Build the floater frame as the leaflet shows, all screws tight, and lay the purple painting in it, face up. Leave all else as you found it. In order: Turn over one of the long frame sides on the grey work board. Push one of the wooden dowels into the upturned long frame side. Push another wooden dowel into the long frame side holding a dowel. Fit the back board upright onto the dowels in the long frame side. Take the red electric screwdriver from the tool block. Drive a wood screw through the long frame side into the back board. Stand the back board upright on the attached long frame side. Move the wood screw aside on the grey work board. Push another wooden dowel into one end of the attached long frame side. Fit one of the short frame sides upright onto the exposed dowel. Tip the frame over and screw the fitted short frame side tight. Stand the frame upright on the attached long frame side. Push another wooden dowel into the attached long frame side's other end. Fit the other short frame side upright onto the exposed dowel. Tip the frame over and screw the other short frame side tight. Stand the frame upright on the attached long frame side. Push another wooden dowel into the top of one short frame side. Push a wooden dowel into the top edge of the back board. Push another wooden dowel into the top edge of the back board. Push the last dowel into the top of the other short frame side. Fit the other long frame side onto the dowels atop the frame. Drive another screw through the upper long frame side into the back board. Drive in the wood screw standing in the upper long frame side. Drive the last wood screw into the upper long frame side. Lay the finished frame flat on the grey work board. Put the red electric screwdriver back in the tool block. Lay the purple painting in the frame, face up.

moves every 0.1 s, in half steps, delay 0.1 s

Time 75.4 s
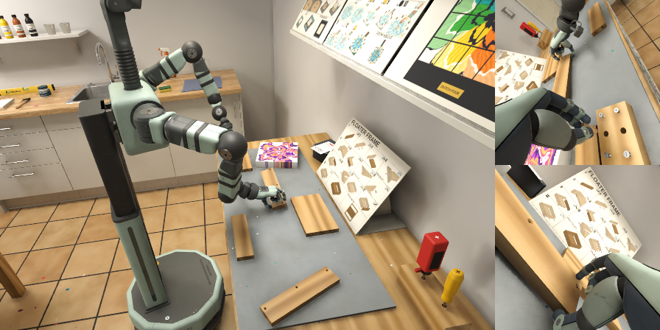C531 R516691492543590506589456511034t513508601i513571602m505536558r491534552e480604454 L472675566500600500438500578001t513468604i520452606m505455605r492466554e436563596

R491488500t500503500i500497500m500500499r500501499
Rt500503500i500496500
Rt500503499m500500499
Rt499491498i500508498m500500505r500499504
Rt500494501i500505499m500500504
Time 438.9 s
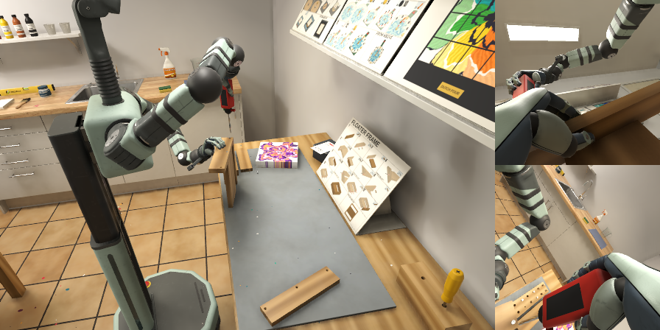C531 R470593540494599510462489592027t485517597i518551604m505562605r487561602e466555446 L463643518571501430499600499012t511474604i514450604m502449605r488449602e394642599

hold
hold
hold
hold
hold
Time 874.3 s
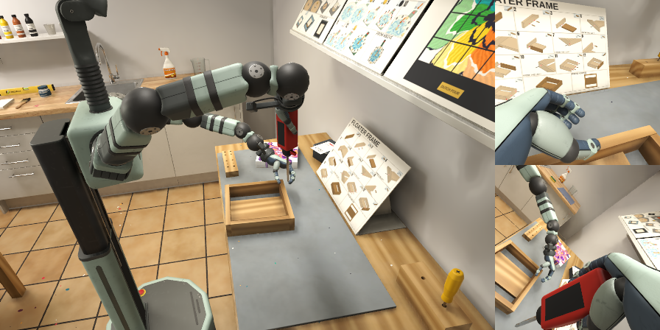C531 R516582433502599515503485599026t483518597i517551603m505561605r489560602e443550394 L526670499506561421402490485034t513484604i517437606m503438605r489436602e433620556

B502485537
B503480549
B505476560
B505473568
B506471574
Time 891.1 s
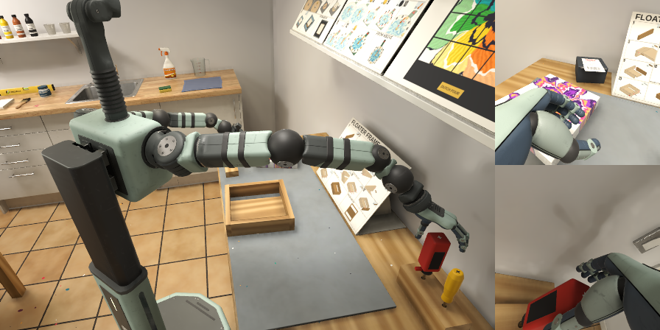C531 R611647392514599492585484450081t513492604i517586605m504587606r490587602e514586414 L505670563551561440429490430034t513484604i517437606m503438605r489436602e397620554

R490438503 L422476528518522499500t500508500i500492500m500492500r500492500
R492432511500498500500t500498500i500502500m500502500r500501500 L411472530521528500500t500511500i500490500m500489500r500490500
R497442540500488500500t500497499i500503499m500503500r500503500 L405472531521530500500t500512500i500489500m500489500r500489500
R501458570498476501500 L408470531522530499500t500512500i500489500m500489500r500489500
R506468592498468501500 L411472530522530499500t500512500i500489500m500489500r500489500e442468522
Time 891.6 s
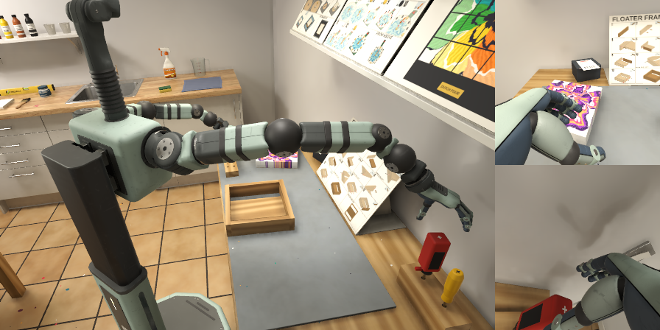C531 R611633398515599493588484455081t513491604i517587605m503589606r490589602e513580414 L485664571538571441415501447059t513496605i518425606m503425606r489425602e382614564

R507474601498466501500 L410474531521530500500t500511499i500489499m500489500r500489500e449468519
R504478605501464502500 L410474531521530500500t500508498i500491498m500490499r500491500e451464515
R501480606501464502500 L408472531522530499500t500505499e453460514
R496480607498464501500 L407472530523530501500e456462510
R492482607498464501500 L409472529522530502500m500499500
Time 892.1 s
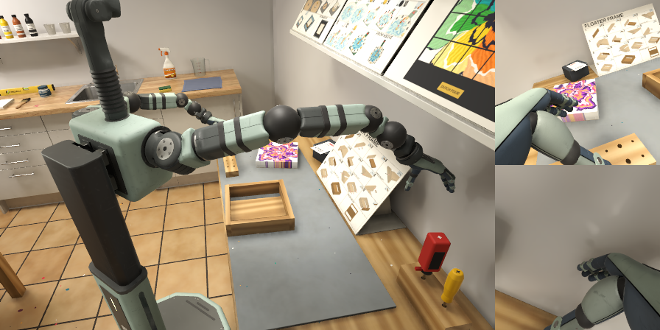C531 R614628425515599497598485484081t513489603i517589604m503589606r490590602e513574420 L461658580524583449404510472081t513510603i518413605m503411605r489411602e366604569

R488482609498462501500 L410472531521530500500
R483484607498462501500 L410472531521530500500
R477486605498462501500 L407474530521530500500
R475486605498464501500 L407472530523530501500
R469486603496464500500 L409474529523530501500
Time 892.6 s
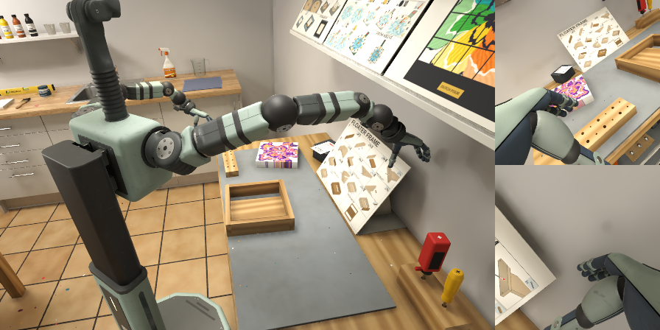C531 R611624453514599499597486518081t513489603i517589604m503589606r490590602e513570428 L437651589511592462401513501081t513511603i518413605m503410605r489410602e354594570

R466488602496462500500 L409474529522530499500
R461490601496462502500 L407474530521530500500
R458492600496462502500 L407474530522530502500
R453492598497464499500 L409474529522530502500
R450496597496462500500 L409474529523530501500
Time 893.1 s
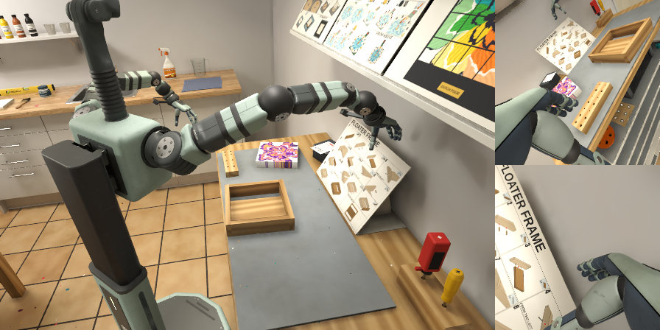C531 R602622480513599500586488550081t513489603i517589604m503589606r490590602e511566436 L414645598503598480405509530081t513511603i518413605m503410605r489410602e346582568

R446494593496462500500 L408474527522530499500e494464489
R442498590496462502500 L410474528521528500500e501466490
R438498588496464502500 L424478523519524501500e507472492
R441500580496466502500 L443484517514518501500e508478493
R462500548497478499500 L470492507507510501500
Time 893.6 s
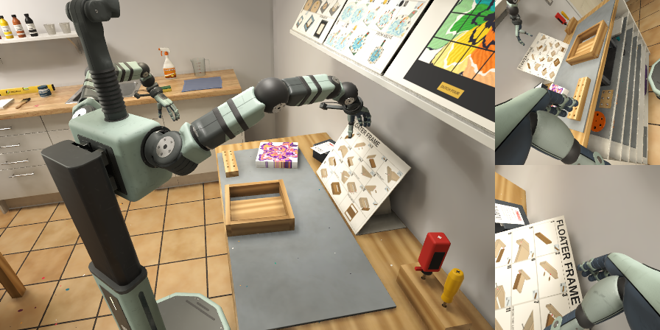C531 R588622505513599500564492576081t513489603i517589604m503589606r490590602e509564444 L392639606501600498415502553081t513511603i518413605m503410605r489410602e343572564

R483500516500490500500 L489496501
hold
hold
hold
L498500496
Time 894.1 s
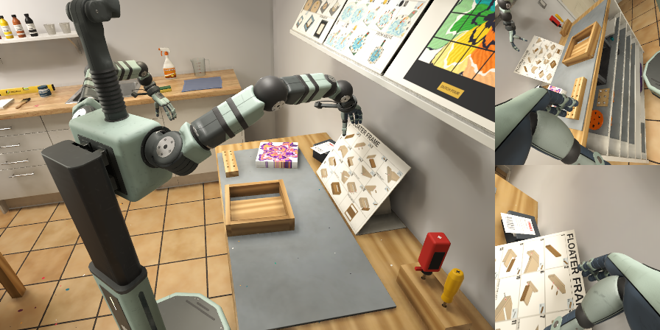C531 R585622509512599501559492581081t513489603i517589604m503589606r490590602e509563446 L390638607500600500417500556081t513511603i518413605m503410605r489410602e343571564

R499500498
R503500496
R503500496
hold
hold
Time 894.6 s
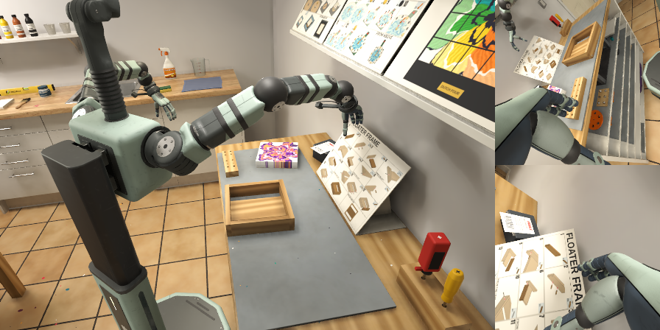C531 R586622509512599501559492580081t513489603i517589604m503589606r490590602e509564446 L389638607500600500417500555081t513511603i518413605m503410605r489410602e343571564

hold
R469500530497486499500
R441502564496470500500
R424504578496462500500
R424506573496462500500
R421506568496462502500
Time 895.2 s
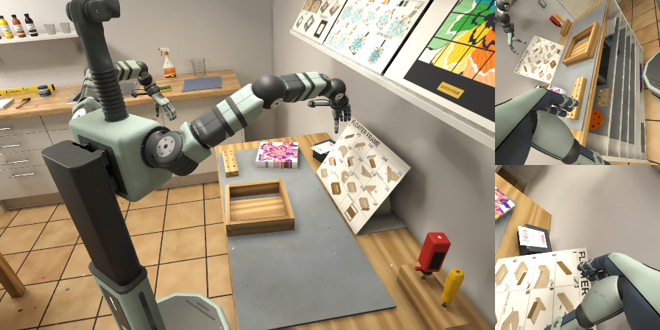C531 R577623520512599500544494589081t513489603i517589604m503589606r490590602e507563450 L390638607500600500417500555081t513511603i518413605m503410605r489410602e343571564

R421508563496462502500
R419508557496462502500
R415508557496462502500
R415510553496464502500e491506530
R411512550496464502500e491508530
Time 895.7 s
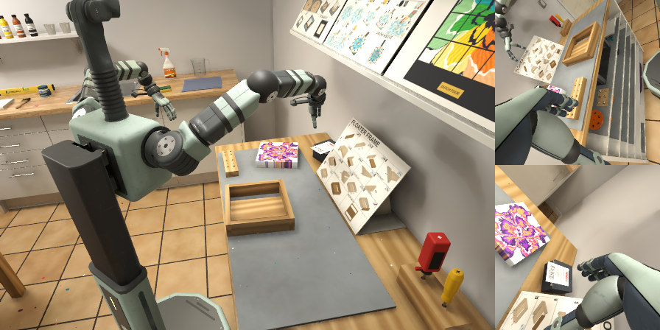C531 R556625537511599501511498599081t513489603i517589604m503589606r490590602e504561458 L389638607500600500417500555081t513511603i518413605m503410605r489410602e343571564

R410512544496462502500
R410512539496462502500
R410512535498462501500
R410512531498464501500
R406514528497462504500
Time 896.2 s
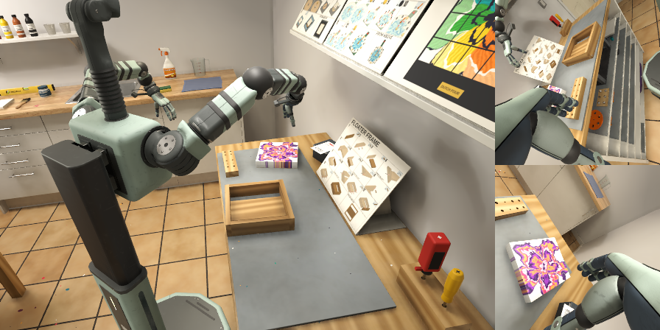C531 R533629550510600501478501597081t513489603i517589604m503589606r490590602e501561465 L389638607500600499417500555081t513511603i518413605m503410605r489410602e343571564

R406514523497462504500
R406514519497462504500
R405514517497462504500
R406514512497464504500
R408514506497464504500
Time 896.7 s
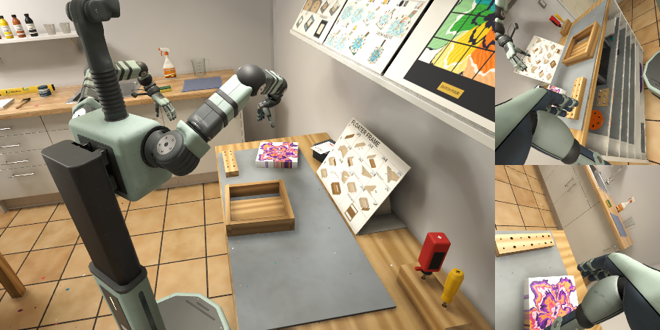C531 R508633557507600501446503584081t513489603i517589604m503589606r490590602e496561472 L389638607500600499417500555081t513511603i518413605m503410605r489410602e343571564

R408514502498464505500
R409514499498462505500
R408514497498462505500
R411514496498464505500
R425510495498470505500
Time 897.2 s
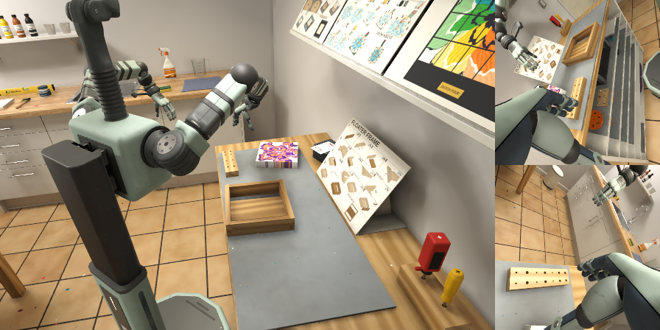C531 R484637558503600501421502561081t513489603i517589604m503589606r490590602e491562478 L389638607500600499417500555081t513511603i518413605m503410605r489410602e343571564

R444508496499478503500
R469504496499488503500
hold
hold
hold
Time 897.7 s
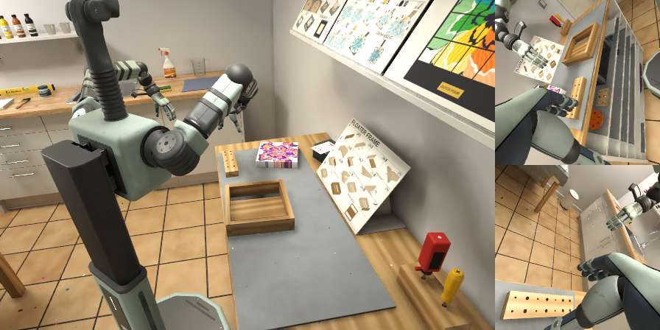C531 R471639559500600500412500547081t513489603i517589604m503589606r490590602e488563482 L389638607500600499417501555081t513511603i518413605m503410605r489410602e343571564

hold
hold
L500498496
R502500495 L502498492
hold
L502498495
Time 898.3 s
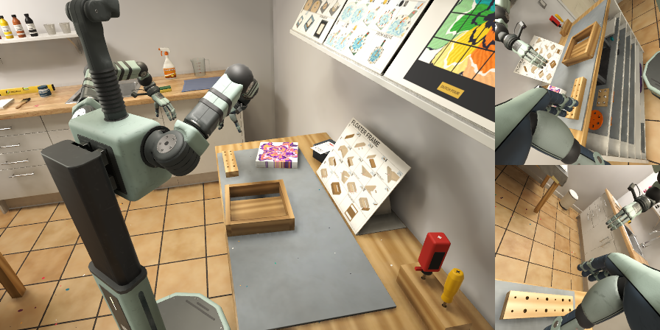C531 R471639558500600500412500547081t513489603i517589604m503589606r490590602e488563482 L389638607500600499417501556081t513511603i518413605m503410605r489410602e343571564

R501498497
hold
B500501498
B501505493
B503512485
B505519477
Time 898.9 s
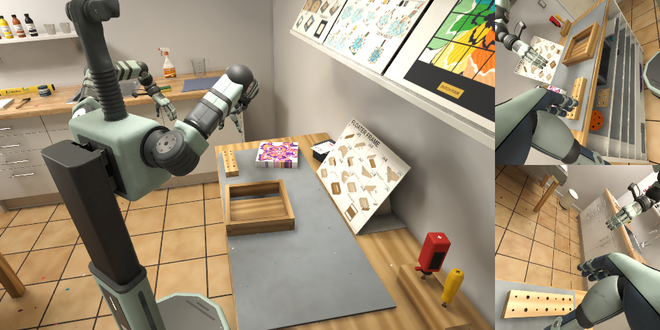C531 R472639558499600500412500548081t513489603i517589604m503589606r490590602e488563482 L390638607500600500417500556081t513511603i518413605m503410605r489410602e343571564

B506525469
L496502502 B507530461
B509535454
B511541448
B512546441
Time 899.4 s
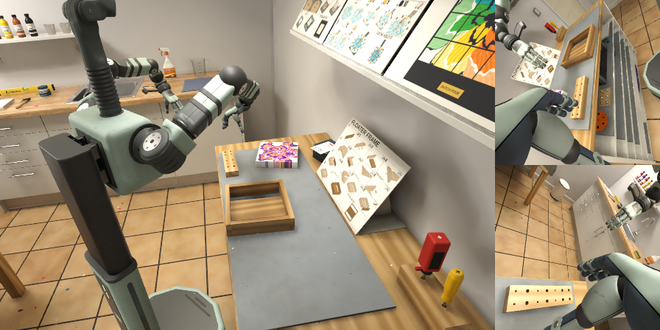C531 R475639559499600500418500558081t513489603i517589604m503589606r490590602e482563481 L400639617500600499425501566081t513511603i518413605m503410605r489410602e349571580

B513550436
B515553431
B516556426
B517559422
B518562420
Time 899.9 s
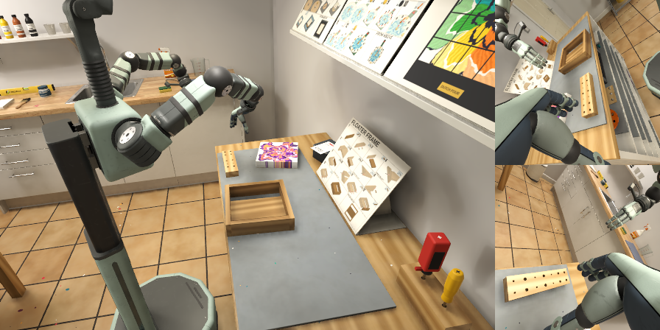C531 R483639558500600500434500576081t513489603i517589604m503589606r490590602e471563481 L423639632500600499442501582081t513511603i518413605m503410605r489410602e365571609

B519563418
B519564417
B519564416
B518562419
B518562419
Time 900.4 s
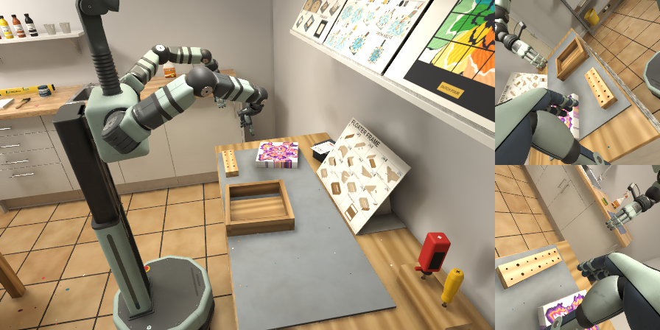C531 R491639555499600500460500592081t513489603i517589604m503589606r490590602e458563484 L457639643500600499469501595081t513511603i518413605m503410605r489410602e394571638

B518561421
B517558425
B516555428
B514552432
B513548438
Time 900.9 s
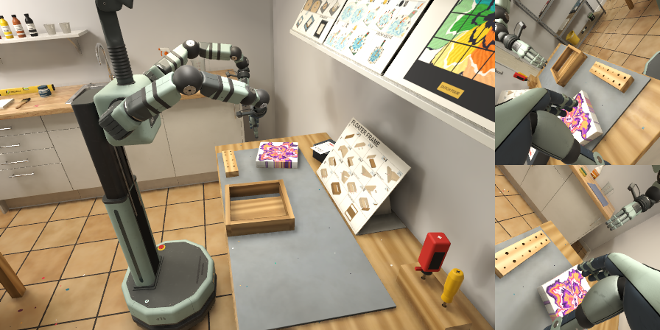C531 R499639549499600500487500599081t513489603i517589604m503589606r490590602e446563491 L490639644500600499497501600081t513511603i518413605m503410605r489410602e428571656

B512544444
B510539450
B508533456
B507528464
B505522472
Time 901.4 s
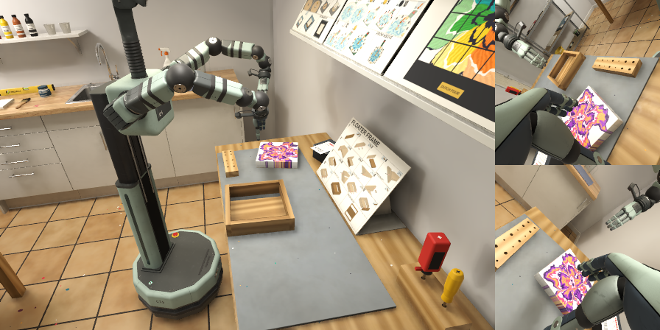C531 R503639544499600500507500600081t513489603i517589604m503589606r490590602e440563497 L513639638499600500517501599081t513511603i518413605m503410605r489410602e455571663

B504516480
B502509488
hold
hold
hold
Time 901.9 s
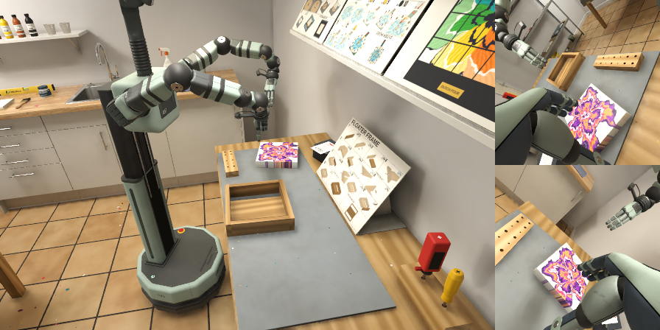C531 R504639542499600500513500599081t513489603i517589604m503589606r490590602e438563500 L520639636499600500523501597081t513511603i518413605m503410605r489410602e463570664

hold
hold
hold
R497504499 L497502499
R496514497e503520501 L496512497e504518495
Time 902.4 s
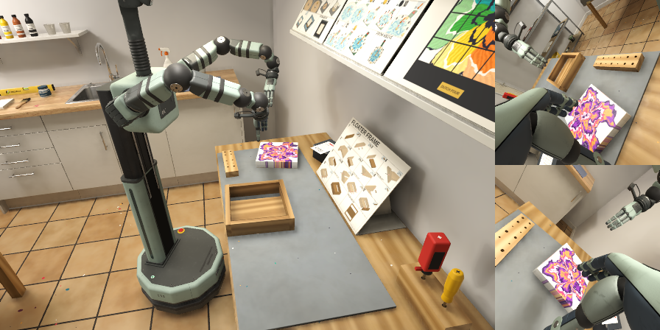C531 R503639542499600500513500599081t513489603i517589604m503589606r490590602e438563500 L520639635500600500523501597081t513511603i518413605m503410605r489410602e463571664

R495528496e503536501 L494526497e503534494
R496540497e503548501 L495540498e504546495
R497550499e505552502 L499550498e504550495
R497550499e505554502 L499550498e506550494
R497548499e505554502 L496548497e504550495
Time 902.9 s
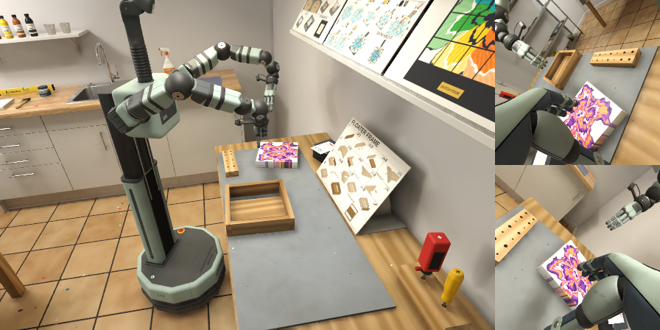C531 R503647542500600500513500599081t513489603i517589604m503589606r490590602e438571500 L520647635500600500523500597081t513511603i518413605m503410605r489410602e464579664

R496544497e504552500 L495544498e504548495
R495544498e504550500 L495542498e504548495
R495540498e504548503 L496540497e506546494
R497542499e504548503 L497542499e505546493
R497540499e504548503 L497538499e503542494
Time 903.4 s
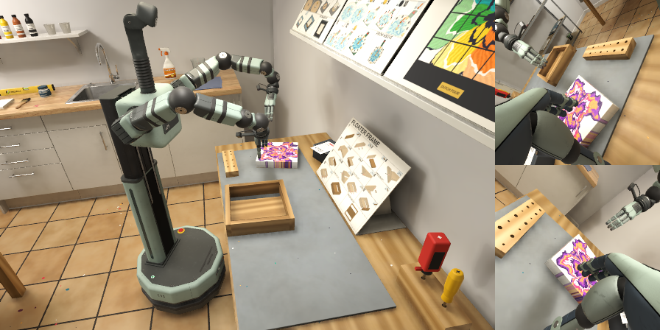C531 R503660542500600500513500599081t513489603i517589604m503589606r490590602e438583500 L520660635500600500523501597081t513511603i518413605m503410605r489410602e464591665

R497542499e503550501 L497542499e504546495
R496540497e503548501 L496540497e504546495
R496536497e503546501 L495536498e504544495
R497526499e501540502 L496524497e502536492
R497512499 L497512499
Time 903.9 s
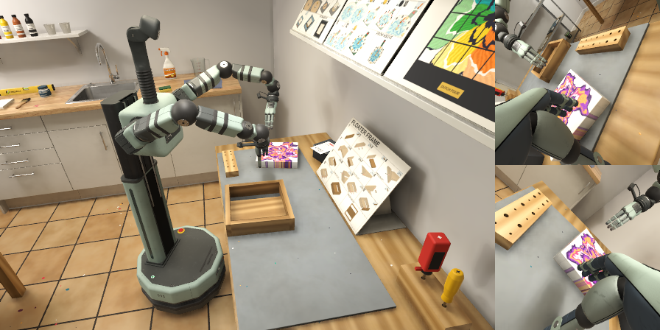C531 R503671542499600500513500599081t513489603i517589604m503589606r490590602e438594500 L520671635500600500523500597081t513511603i518413605m503410605r489410602e464602664

L497500499
hold
hold
hold
hold
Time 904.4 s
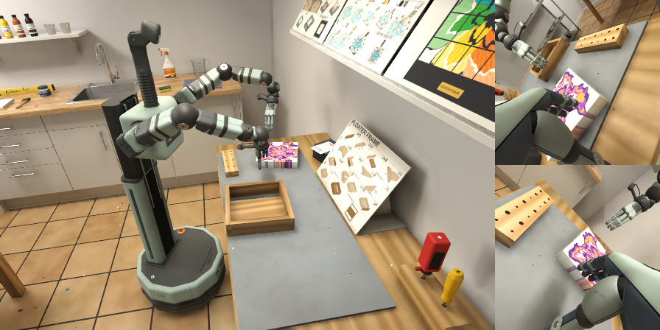C531 R503672542500600500513500599081t513489603i517589604m503589606r490590602e438597500 L520672635500600500523501597081t513511603i518413605m503410605r489410602e463604664

Lt500502499i500495498
Lt500508497i500489495m500494498r500497498
Lt499514492i500482490m500487493r500490494
Lt498517489i500481488m500485490r500486492
Lt500513488i500486489m500486489r500485490
Li500490491m500490492
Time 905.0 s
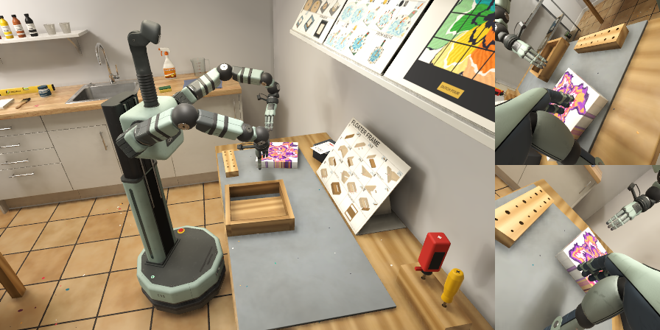C531 R503672542499600500513500599081t513489603i517589604m503589606r490590602e438597500 L520672635500600500523500597081t512524596i517399599m503399599r489402598e463604664

Lt501503496r500492493
hold
Li500499499
Rt500498499i500503499m500501499
Rt500492497i500510496m500506497r500503498
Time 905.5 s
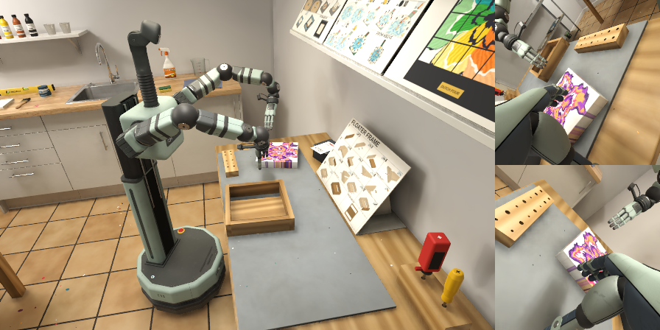C531 R503672542500600500513500599081t513489603i517589604m503589606r490590602e438597500 L520672635500600500523501597081t512531589i517390590m503390591r489389588e463604664

Rt500485491i500516490m500514492r500509494
Rt500482488i500516489m500515490r500513492
Rt499487489i500514489m500514490r500514490
Rt499493493i500509491m500510492r500510493
Rr500509493
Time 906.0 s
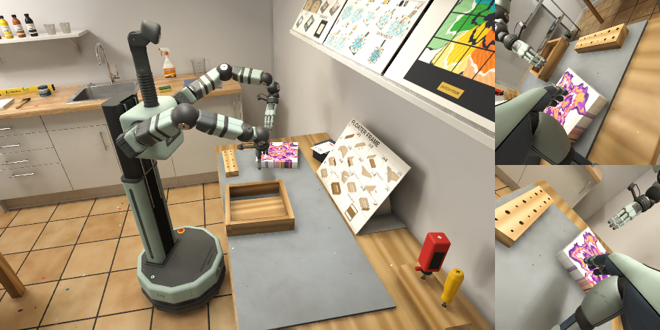C531 R503672542499600500513500599081t512471591i517606595m503607594r490604593e438597500 L520672635500600500523501597081t512531589i517390590m503390591r489389588e463604664

Rt501499499r500505496
R499500498t501500499 L499500498
R522512502 L517512502
R549530507500498500500 L545528508500498500500
R569542510500496500500 L563540511
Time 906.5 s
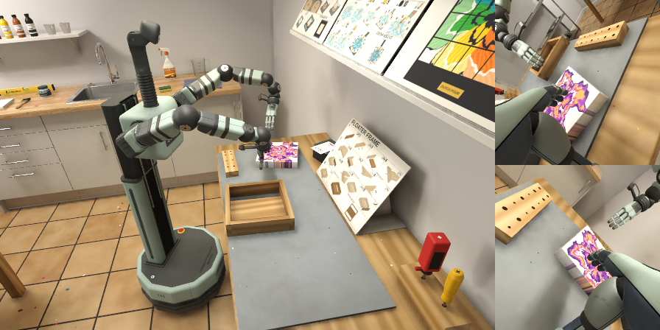C531 R506674542500600500513500599081t513469589i517610589m503611591r490611588e439599501 L523674636500600499523501597081t512531589i517390590m503389591r489389588e465605663

R572542511 L567544510502498499500
R545526508499498498500 L541528505
R514508504 L511508503
L494494501
hold
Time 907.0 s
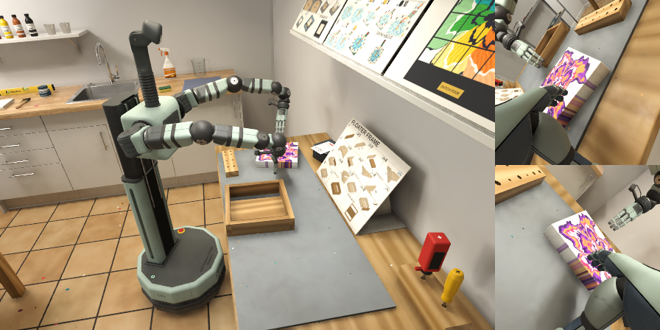C531 R519681545500600500511500599081t513469589i517610589m503611591r490611588e448617510 L535681638500600500522500598081t512531589i517390590m503389591r489389588e474617651

hold
L498500496
R499502498
R496500497
hold
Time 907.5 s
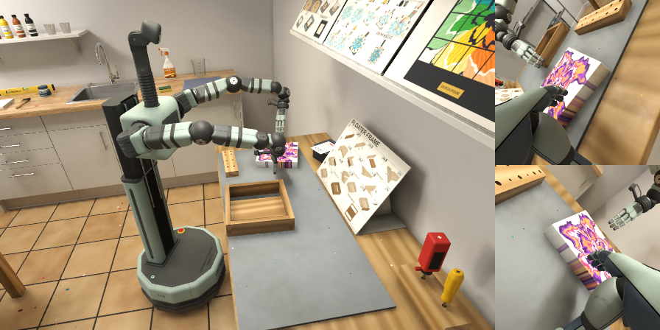C531 R519682544500600500511500599081t513469589i517610589m503611591r490611588e448617510 L534681638500600500522500598081t512531589i517390590m503389591r489389588e474617651

R495498498
hold
hold
R490508503 L495510498500498500500
R488518507 L494520497
R488530507 L494530497
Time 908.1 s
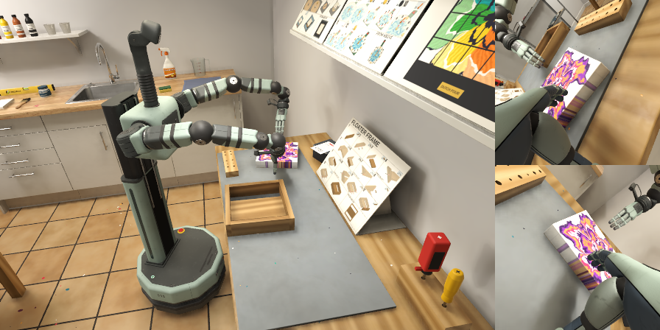C531 R519682545500600500511500599081t513469589i517610589m503611591r490611588e448617510 L534682638500600500521500598081t512531589i517390590m503389591r489389588e474617651

R489536506 L494536497
R493538504 L495538496
R496536502 L494536494
R497524506 L494520489
R499508510 L493506488e502512487
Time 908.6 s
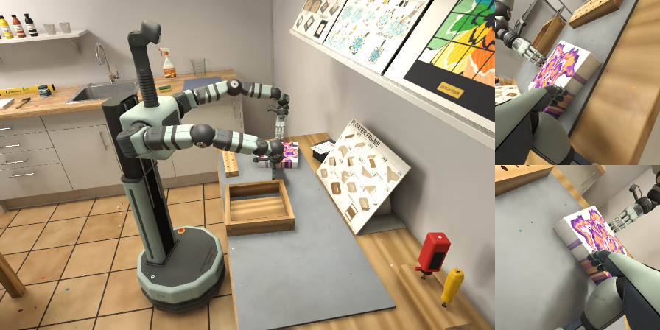C531 R518691546500600500511500599081t513469589i517610589m503611591r490611588e449622510 L534691637500600500521500598081t512531589i517390590m503389591r489389588e474622652

R498500513 L492498486
R497498511 L491498484
R497496511 L493496488
R497498511 L493498488m501498499
R496500509501500502500r499503498 Lm501497498r501498498
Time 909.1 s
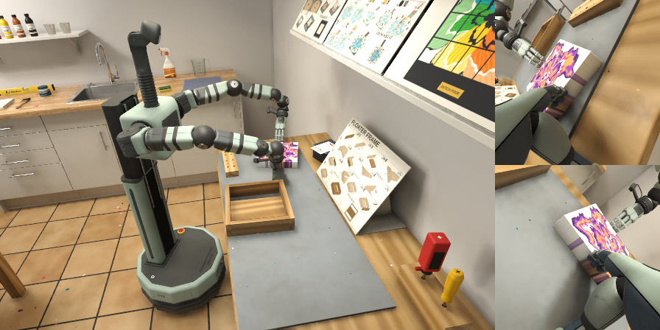C531 R518693548500600500511500599081t513469589i517610590m504608592r490609589e449623512 L533692635500600500520500598081t512531589i517390590m503392592r489391589e474622652

Rm499504497 Lm501496497r501497498
R497500506500500500500m499506497r499505497 Li501498498m501495497r501496497
Rr499505496 Lm501494497r501495497
Ri500502499m499507496r499506496 L495500491m501493496
Rm499507496r499506495 Li500498498r500494496
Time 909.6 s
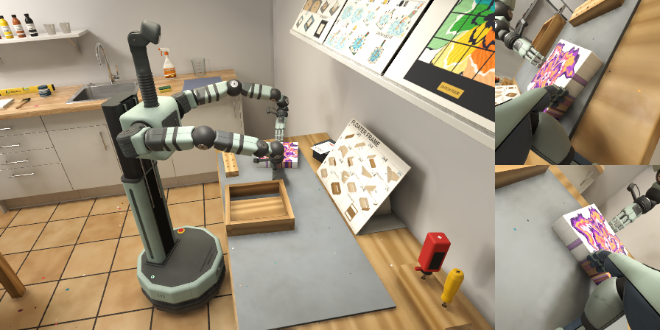C531 R518693549500600501512499599081t513469589i518609590m504607592r490608589e449624512 L533692635500600500520500598081t512531589i518391590m504392592r490391589e474622652

R496498509m499508496r498506495 L493500488i500498498m500493496r500494496
R496498514i500502499m498508496r498507495 L494498485m500492496
Rm498508495r498507495 L493498483m500492496r500494496
R497498515i500502498m498509495 Lm500491495r500493495
Rm498510494r498508494 L495500482
Ri501503497 L495500482i500497499m500490494r500492494
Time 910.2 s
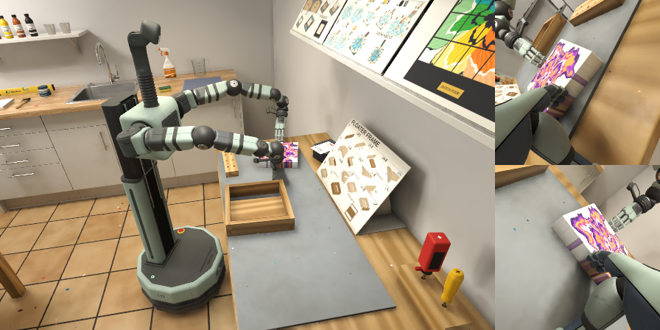C531 R519693549500600501513499599081t513469589i517609591m504607592r490608589e449624512 L533692635500600499519501598081t512531589i518391590m503392593r490391589e474622652

Rm498511493r498509493 Li499497498m500489493r500491493
Rm498512493
R495498516i501504498r498510492 Lm500488493
R495494516m498513492 L495494482i499497498m500488493r499490492
R495490516r498510492 L495490482m500488492
R496480518r498510492 L494480480m500488492
R493470517i501504497m498513491 L492470481i500497498m500487492r499490492
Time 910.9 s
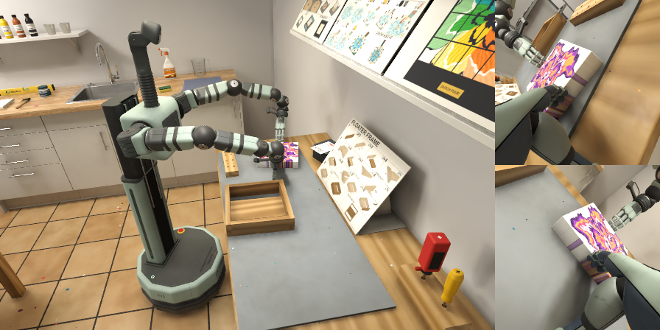C531 R519692549499600501513500599081t513469589i517610590m503609592r489610589e449624512 L533692635500600500519500598081t512531589i518390590m503392592r490391589e474622652

R492456518r498511491 L492454481m500487491r500489491
R492446518m498514490r499511491 L491446480
R493440517i502504496 L493440479m500487491
R493440517m499514490 L496440480m500486490r499489490
R494442519m499514490 L494440480
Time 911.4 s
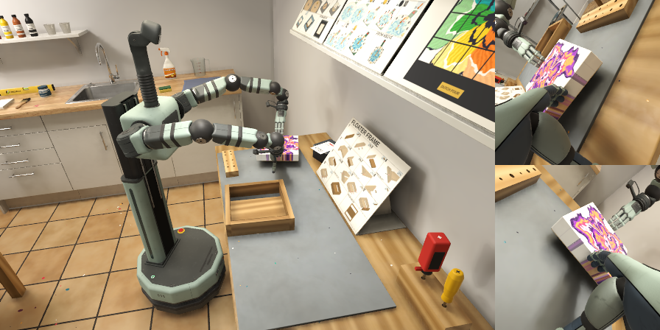C531 R519681548499600500514500599081t513469589i517610590m503609592r489610588e448617511 L533681635500600500519500598081t512531589i518390590m504391592r490391589e473615653

R494444519i502504497 L494440480r499488490
R493450520m499514490r500511491 L493448479m499486490r499488490
R492462518 L493460479i500497498m499486489e506490474
R492476518m500515489r500511490 L493474479e509498475
R494488519 Li500498498m499486489r499488489e507500483
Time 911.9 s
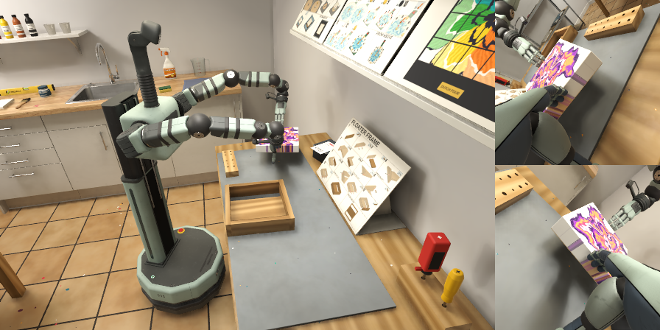C531 R519670548500600500514500599081t513469589i518610589m503610592r489611588e447611511 L533670635500600500518500598081t512531589i517389590m503390591r490390588e472609651

Rr500511490
Ri501503498r500511490 Lm500485490
Lm500485489r499488489
Rm499515489
Rr500511490 B500499500
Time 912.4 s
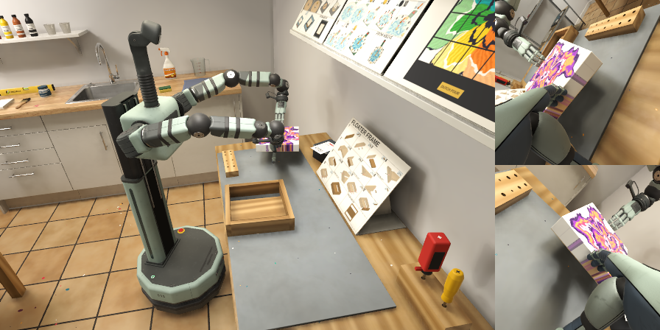C531 R519670548499600500514500599081t513469589i518610589m503610591r489611588e447611511 L533670635500600500518500598081t512531589i517389589m503390591r489390588e472609651

Li501499499r499488489 B500494501
Rm499515488 Lm500485489 B500487503
Ri500503498 B499478506
Lr499487489 B499470508
Ri500502498m499515488r500511490 B499462509
